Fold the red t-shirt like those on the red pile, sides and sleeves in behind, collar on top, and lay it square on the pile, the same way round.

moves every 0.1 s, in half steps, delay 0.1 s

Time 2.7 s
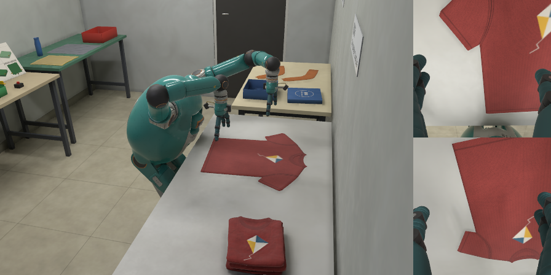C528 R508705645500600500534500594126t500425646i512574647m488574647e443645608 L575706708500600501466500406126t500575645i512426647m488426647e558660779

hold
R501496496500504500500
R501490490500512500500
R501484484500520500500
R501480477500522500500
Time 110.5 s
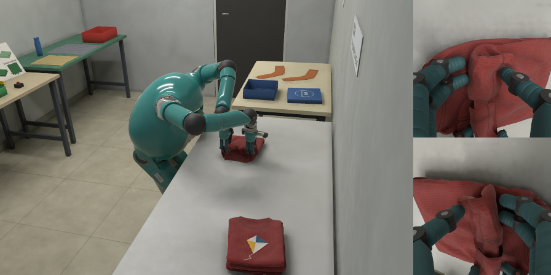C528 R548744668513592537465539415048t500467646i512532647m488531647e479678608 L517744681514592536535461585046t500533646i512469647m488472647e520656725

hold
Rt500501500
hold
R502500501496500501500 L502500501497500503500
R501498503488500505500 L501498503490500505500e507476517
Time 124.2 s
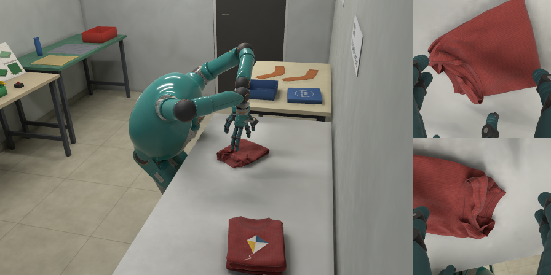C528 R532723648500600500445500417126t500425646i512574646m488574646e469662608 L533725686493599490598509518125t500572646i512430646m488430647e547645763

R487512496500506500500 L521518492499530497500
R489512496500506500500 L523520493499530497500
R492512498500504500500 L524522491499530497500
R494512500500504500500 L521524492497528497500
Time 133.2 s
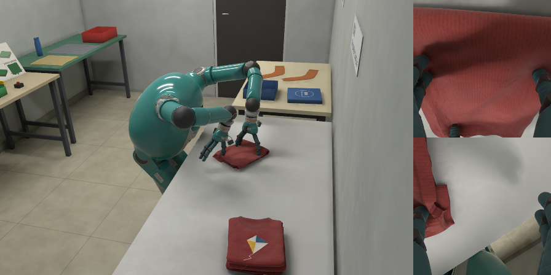C528 R497744653465594495431471434126t500424645i512574646m488574646e468669606 L543750682491599492566500425125t500572646i512429647m488429646e555669757

R472500476
R476500478 Lm500500501
R479498479498500499500
R485488483
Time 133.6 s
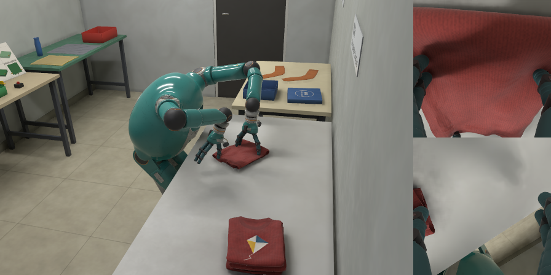C528 R491744648465593495431470434126t500424645i512574646m488574646e459669603 L543750682491599492566500425126t500572645i512429647m488429647e555669757

R490476484
R495470490
R497470495 Lt500499500
R503472497 Lm500500499
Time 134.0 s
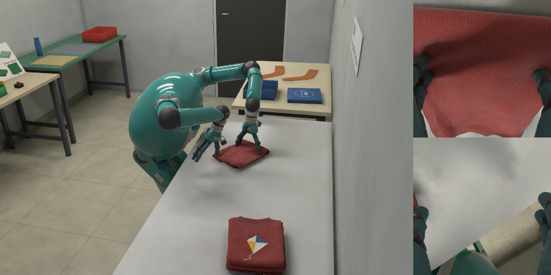C528 R489738645465594495431471434126t500424645i512574646m488574646e453668603 L543750682491599492566500425126t500572645i512429647m488429647e555669757

R508474496
R509476497
R514476496
R516476495
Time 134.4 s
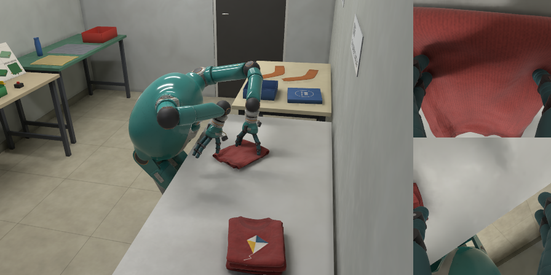C528 R490733644465594495431471434126t500424645i512574646m488574646e452667603 L543750682491599492566500425125t500572645i512429647m488429646e555669757

R518478495e511486505
R518480495
R521480494 Lm500501500
R521482494
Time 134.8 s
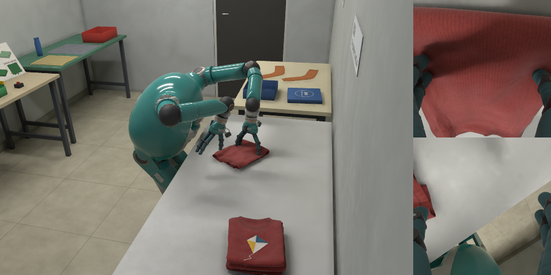C528 R494728643465594495431471434126t500424645i512574646m488574646e454665604 L543750682491599492566500425125t500572645i512429647m488429646e555669757

R523484495 Lt500500501
R523486495 Li500501501
R521488494
R512492495 Lm500500501
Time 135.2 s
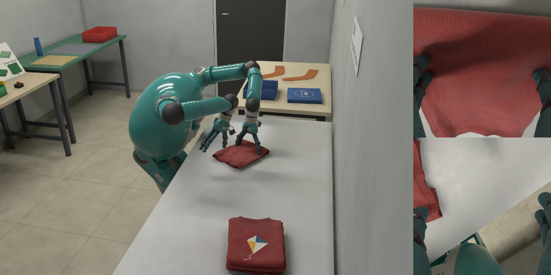C528 R499724642465594495431471434126t500424645i512574646m488574646e457664605 L543750682491599492566500425125t500572646i512429647m488430646e555669757

hold
Li500501500
R500500500 Lt500500499
hold
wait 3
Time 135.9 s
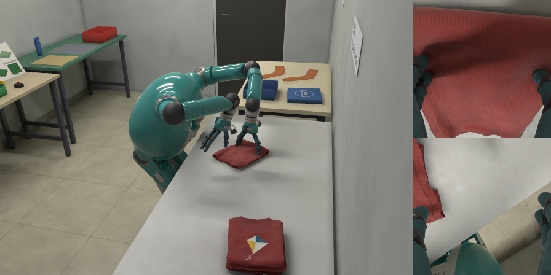C528 R500724641465594495431471434126t500424645i512574646m488574646e458663605 L543750682491599492566500425125t500572645i512429647m488429647e555669757

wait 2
Lm500500499
hold
Li500501500
R503500505498504499500t500508500i500492500m500492500 L500498500499502497500t500492501i500508500m500507500
R508500515496516499500t500513500i500487500m500487500 L500490500499508497500t500487501i500512500m500513501
R512498523497526497500t500511500i500488500m500488500 L500480500499510497500i500512500m500513500
R514498528495530496500t500509500i500489500m500489500 L502476501501512498500t500492500i500512500m500512500
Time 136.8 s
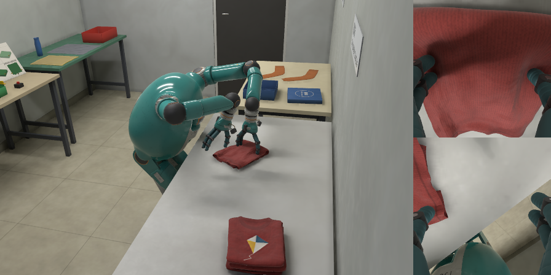C528 R501724644465594496426470440112t500434646i512564647m488564647e459663605 L543749682491599492563499423107t500563646i512438647m488438647e555668757

R514500529495528496500t500507500i500488500m500488500 L499474502501512498500t500495500i500512500m500512500
R513500531497528495500t500506500i500488500m500488500 L501472503499512497500t500496499i500512500m500512500
R515498532497528495500t500506500i500489500m500488500 L501474503499510497500t500495499i500512500m500512500
R515498534495530496500t500507500i500488500m500488500 L501474503499510497500t500493499i500512500m500512500
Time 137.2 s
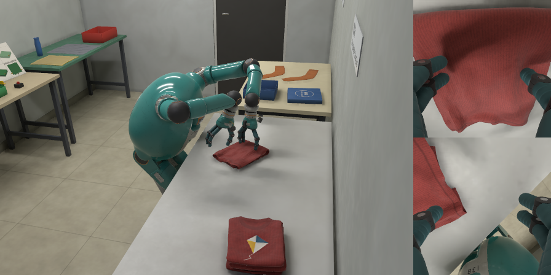C528 R504723650468595500414471458090t500443646i512550647m488550647e463662606 L543743683493599492556498417086t500556646i512452647m488453647e555666758

R516500536495530496500t500508500i500488500m500488500 L501476504501512498500t500491500i500512500m500511500
R518500537497528497500t500509500i500489500m500490500e523484514 L501478504501512498500t500490500i500505500m500505500
R517498539497528495500t500509500i500495500m500495500e524484516 L501482504499512497500t500490500i500504500m500504500
R517498539495528494500t500509500i500496500m500496500 L504484508499512497500t500491500
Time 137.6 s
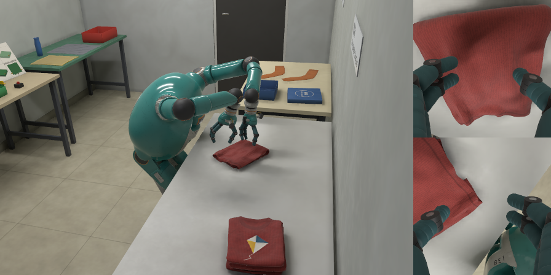C528 R508723658471596503406472479067t500453646i512537647m488537647e468660609 L544738683494600493549497413065t500545645i512463647m488463647e554663760

R518498541495528496500t500509500i500498500m500498500 L508482509501512498500t500495500i500502500
R518500541497530497500t500500499i500498500m500498500 L511484512501510498500t500495500
R518500541497528495500t500508499i500492499m500492499 L512484514499510497500t500496500i500504500m500504500
R520500544497528495500t500502500i500499500m500499500 L515484517499512496500t500487498i500511498m500511498
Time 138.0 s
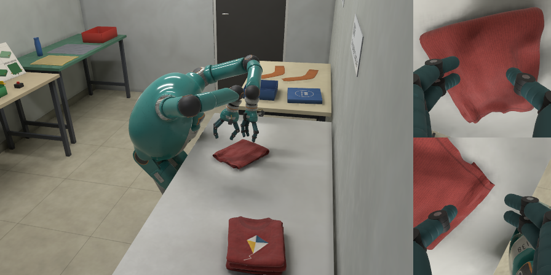C528 R512723667475597506403474501058t500460646i512534647m488534647e474658612 L545735686495600493542496409055t500538645i512465647m488465647e555662762

R519498546495528496500t500510499i500495499m500494499 L519484519501512496500t500499500i500500499m500499500
R519498546495530496500t500501500i500504500m500503500 L521486521501512498500i500497500m500497500
R519500546497530497500i500503500 L524484524499512497500
R519500548497528497500e530482526 L525486527499510497500
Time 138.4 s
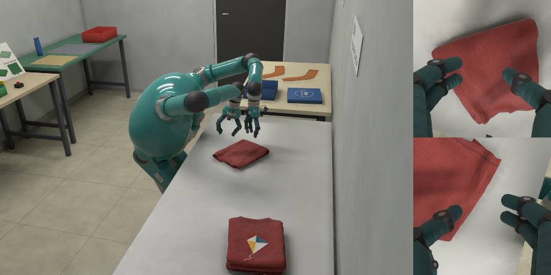C528 R517723677479598507405478523048t500466645i512532646m488531646e481656616 L550731690496600493533495406050t500534645i512467646m488467646e556660767

R520500548497528495500 L527486527501510498500
R520500548495528494500 L528488530501512498500
R519500548495530496500 L528490532501512498500
R520500548497530497500 L530490532499512497500
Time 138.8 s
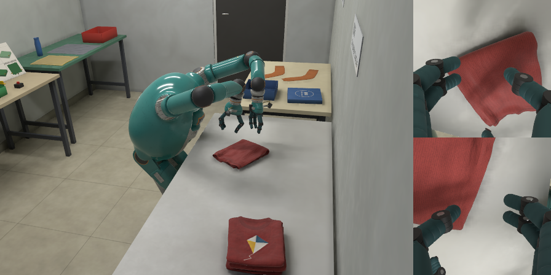C528 R522723687484598507412482543052t500465645i512534646m488534646e488653622 L556728696497600493525494403052t500535645i512466646m488466646e557660773

R520502548497528497500 L528490532499512497500
R519502548495528496500 L527492534501510498500
R519500548495528494500 L525492533501510498500
R520500548497530495500e524480543 L523492532499512496500
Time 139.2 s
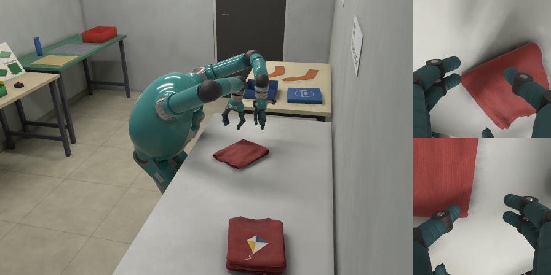C528 R526723698488599507423486562052t500465645i512534646m488534646e495650630 L562726703498600493516493402052t500535645i512466646m488466646e559660781

R520500548497530497500 L521494532499512496500
R519500548495528496500 L520496531501512498500
R519502548495528496500 L518496531501512498500
R519502548495528496500 L516498530499512497500e499496531
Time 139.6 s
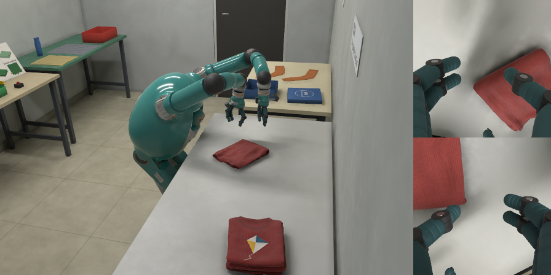C528 R531723708492600506437491577052t500465645i512534646m488534646e501646640 L566725710500600492507493401052t500535645i512466646m488466646e559660788

R519500548497528495500 L514498529499510497500
R517500547497528495500 L514498529501510498500
R517502545495530496500 L514498529501512498500
R517502545495530496500 L514498529499512497500
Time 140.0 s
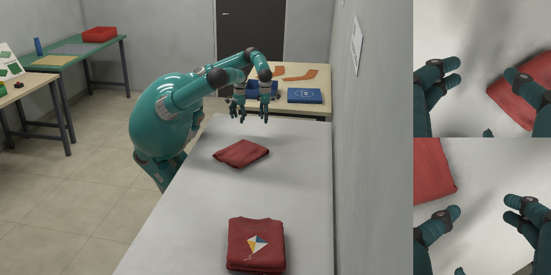C528 R535723718496600504455495589052t500465645i512534646m488534646e505643651 L569724717501600492499492400052t500535645i512466646m488466646e559659794

R516502543495528496500 L512498529499510497500
R516502543495528496500 L513498527501512498500
R517502541497528497500 L513498527501512496500
R517502541497528495500 L513498527501512496500
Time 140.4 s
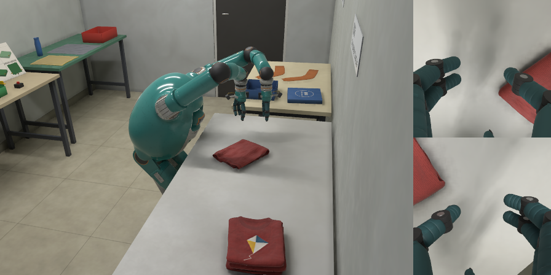C528 R539723728499600500476500597052t500465645i512534646m488534646e508641663 L572724723502600491490492401052t500535645i512466646m488466646e559660800

R515502540495528494500 L511500526499512497500
R513502538495528496500 L511500526499510497500
R514502536495528496500 L511500526501510498500
R514502536495528496500 L509500524501512498500
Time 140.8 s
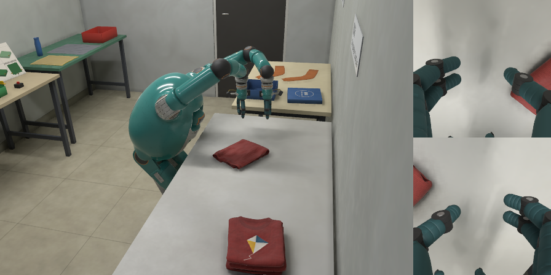C528 R542723736502600497497503600052t500465645i512534646m488534646e510640675 L574724729504600491481492402052t500535645i512466646m488466646e558661806

R513502533495530496500 L509500524499512497500
R511502533495530496500 L509498524499510497500
R511502531495528494500 L508498521501510498500e494498519
R510504528495528496500e487492555 L507500519501512498500e493496517
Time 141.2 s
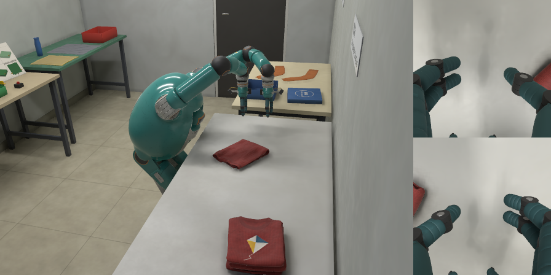C528 R545724743504600492519507598052t500465645i512534646m488534646e510640685 L576724734504599490473491404052t500535645i512466646m488466646e557662811

R508502521497524497500e481486555 L506500514501510498500
R505500512e487490529 L503500509
hold
R501502498500500500500
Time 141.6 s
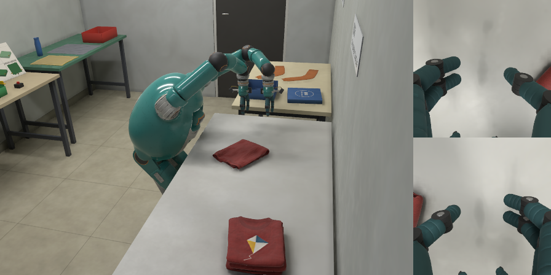C528 R547724747505599490532508594052t500465645i512534646m488534646e507638695 L577724737505599490468492406052t500535645i512466646m488466646e556661814

hold
R500500500
hold
B500500493
B500500481
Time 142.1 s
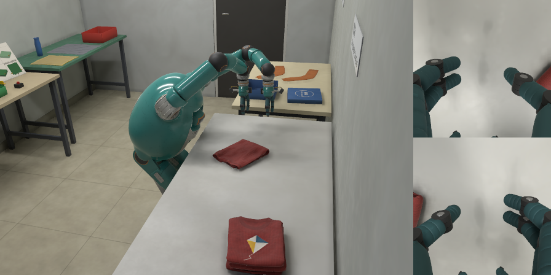C528 R547724747505599490532508594052t500465645i512534646m488534646e507638695 L577724736505599490468492406052t500535645i512466646m488466646e556661814

B500500466
B500500453
B499500442
B499500434
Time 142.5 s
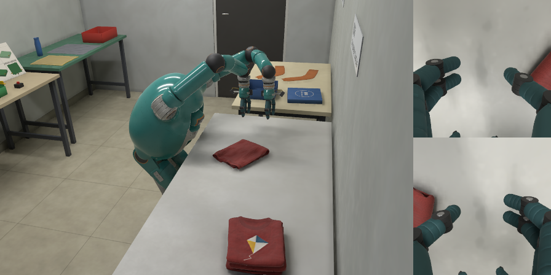C528 R547724737504599489541508591052t500465645i512534646m488534646e502638689 L576724724504599490459492409052t500535645i512466646m488466646e562661803

B499500428
B500500426
B500500428
B500500433
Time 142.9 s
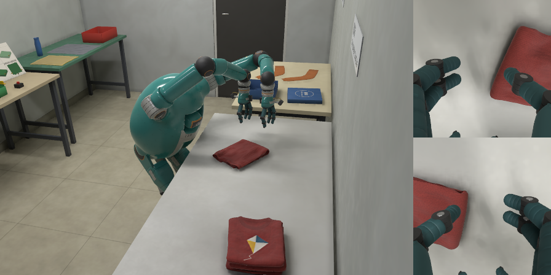C528 R543724716502599489559508580052t500465645i512534646m488534646e490638678 L569724697501599489441492419052t500535645i512466646m488466646e572661777

L500500500498500499500 B499500441
B499500452
B500500465
B500500478
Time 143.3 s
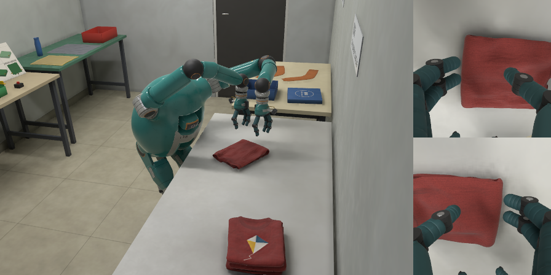C528 R536724698500599489572508569052t500465645i512534646m488534646e477638671 L558724675500599489428492431052t500536645i512466646m488466646e576661754

hold
hold
hold
hold
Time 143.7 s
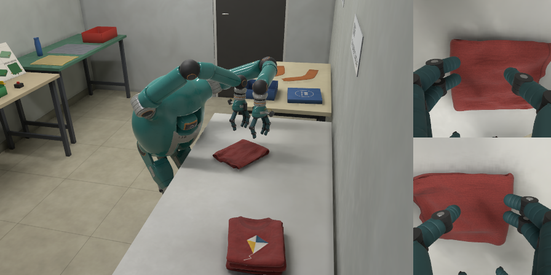C528 R534724695499599489575508566052t500465645i512534646m488534646e474638670 L555724670499599489425492434052t500536645i512466646m488466646e576661749

hold
R507506504t500501500 L506506506t500496500i500504500m500504500
R514514509t500506499i500495500m500496500 L513514512t500494499
R520520510499500502500t500503500i500497500m500497500 L518520516t500497500i500503500m500503500
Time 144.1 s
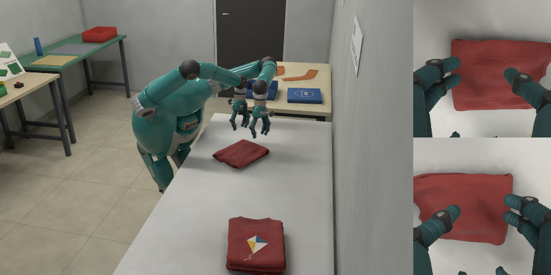C528 R535724695499599489575508566052t500465645i512534646m488534646e475638670 L556724671499599489425492434051t500535645i512467646m488467646e576662749

R522520511t500507499i500495499m500495499 L519522514499500502500t500493499i500505499m500505499
R522524511t500514497i500489498m500489498 L519524514t500486497i500511498m500511498
R520526510t500503500i500497500m500498500 L518526516t500501501i500500501m500500501
R518526510t500495501i500503501m500503501 L518528516i500496501
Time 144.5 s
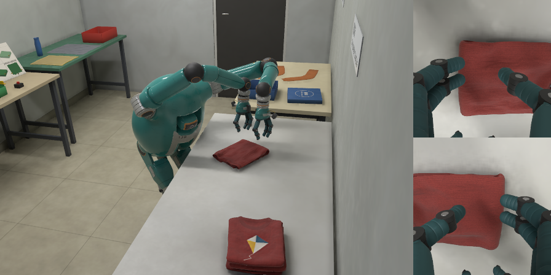C528 R540729697498599488575509566037t500474644i512527646m488528645e479643673 L560729674498599488425491434035t500526644i512474646m488473645e578664753

R518528510499500502500 L517530514499500502500t500508502
R514532509t500495501m500503501 L513532511
R509532505 L508534507i500499500m500499500
R506532502 L505534504
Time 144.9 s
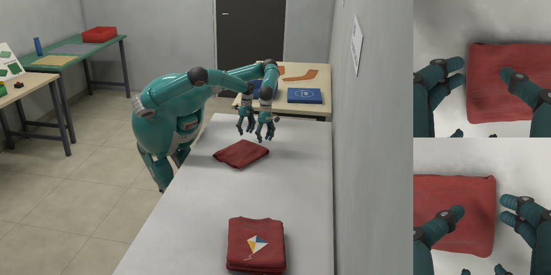C528 R543735700497599488575510566043t500470645i512530646m488530646e483649676 L563735677497599488425490434043t500531646i512470647m488471647e579667756

R502530501502500501500 L501532503
R501532503 L500532500499500502500
R500532500 L500532500
R500530500 L500532500e501506496
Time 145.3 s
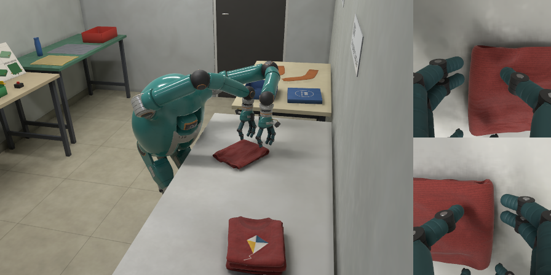C528 R544742700497599489575510566044t500469645i512530646m488530647e485653676 L564743678497599488425490434044t500531646i512470647m488470647e580670756

R500528500499500502500 L500530500
R499526502 L501526498
R500522500 L502524501501500503500
R500514500 L500514500
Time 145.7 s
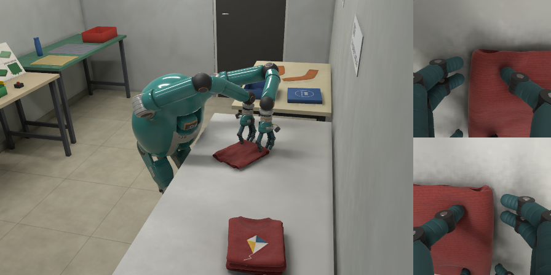C528 R544748700496599488574511566044t500469645i512530646m488530647e487657677 L564749678497599488425490434044t500531646i512470647m488470647e580672755

hold
L500502500
hold
hold
hold
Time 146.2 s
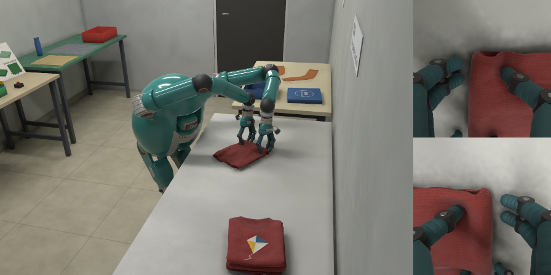C528 R544749700496599488575511566044t500469645i512530647m488530647e487658677 L564751678495599488425489434044t500531646i512470647m488470647e580673755

hold
Ri500501501
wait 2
R498504499 Lt500501499
hold
Rt500505500i500495500m500495500 Lt500495500i500505500m500506500
Lt500496501
Rt500505500i500495500m500495500 Lt500496501i500505500m500506500
Rt500505500i500495500m500495500 Lt500495500i500505500m500506500
Rt500505500i500495500m500495500 Lt500494500i500505500m500506500
